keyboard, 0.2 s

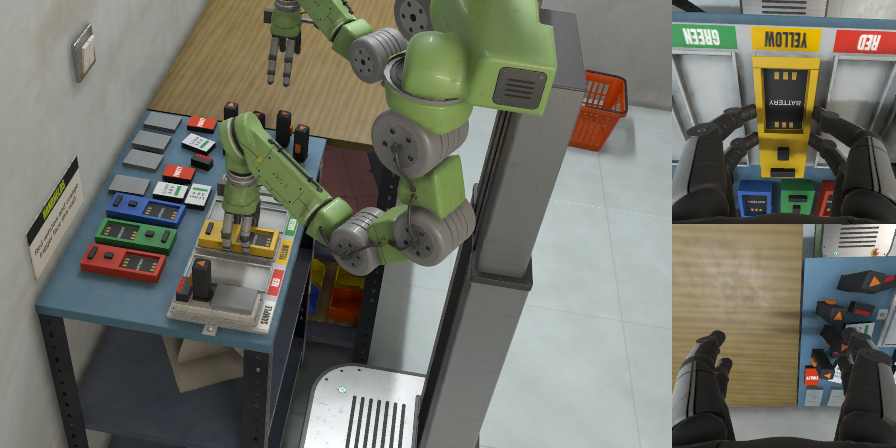R -31 1060 1729, 0 100 0, -14 0 -99, 126, tips 18 -74 147, 18 74 147, -18 74 147, -18 -74 147. L -92 1187 1260, 0 100 0, -14 0 -99, 54, tips 18 35 146, 18 -35 146, -18 -35 146, -18 35 146. Base. Camera 1226, 6 67 74, 100 -9 0

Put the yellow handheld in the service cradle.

L> f6 x15
